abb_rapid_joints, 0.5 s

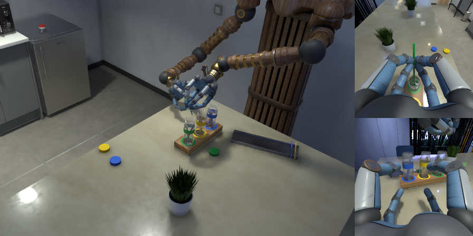R joints 84 37 -92 97 125 -62 49, 645 -176 128, 28 96 0, 68 -20 -70, 97, tips 0 -58 179, 59 0 179, 0 58 179, -59 -1 179. L joints 19 101 -112 104 27 -75 -116, 870 -16 277, 91 3 -42, 32 -70 64, 8, tips 0 15 177, 13 0 177, 1 -13 177, -13 1 177. Torso joints 517. Base. Camera 1910 758 1123, -63 -51 -58, -66 75 6
T_ROB_R: MoveAbsJ [84.1,36.8,-92.0,96.6,124.9,-62.1,48.8], vmax, fine, tool0;
T_ROB_R: g_MoveTo 97.3;
T_ROB_R: Set_thumb [0.0,-58.5,178.8];
T_ROB_R: Set_index [58.8,0.0,178.7];
T_ROB_R: Set_middle [0.3,58.4,179.0];
T_ROB_R: Set_ring [-58.7,-0.5,178.8];
T_ROB_L: MoveAbsJ [19.0,100.7,-111.9,103.7,26.6,-74.6,-115.6], vmax, fine, tool0;
T_ROB_L: g_MoveTo 8.0;
T_ROB_L: Set_thumb [0.0,14.5,177.1];
T_ROB_L: Set_index [13.3,-0.4,177.0];
T_ROB_L: Set_middle [0.8,-13.1,176.9];
T_ROB_L: Set_ring [-13.5,1.3,177.2];
Set_torso [516.7];
Set_base [0.0,0.0,0.0];

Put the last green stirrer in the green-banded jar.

T_ROB_R: MoveAbsJ [84.1,36.7,-91.9,96.5,124.9,-62.2,48.8], vmax, fine, tool0;
T_ROB_R: g_MoveTo 97.7;
T_ROB_R: Set_thumb [0.0,-59.0,178.2];
T_ROB_R: Set_index [58.7,0.5,177.9];
T_ROB_R: Set_middle [0.4,59.1,179.1];
T_ROB_R: Set_ring [-58.6,-0.4,178.9];
T_ROB_L: MoveAbsJ [18.4,100.1,-112.4,102.7,25.3,-74.2,-115.5], vmax, fine, tool0;
T_ROB_L: g_MoveTo 0.0;
T_ROB_L: Set_thumb [1.0,7.5,173.1];
T_ROB_L: Set_index [4.4,6.3,172.0];
T_ROB_L: Set_middle [-3.9,-5.2,172.2];
T_ROB_L: Set_ring [-5.5,-4.7,172.2];
Set_base [0.0,0.1,0.0];
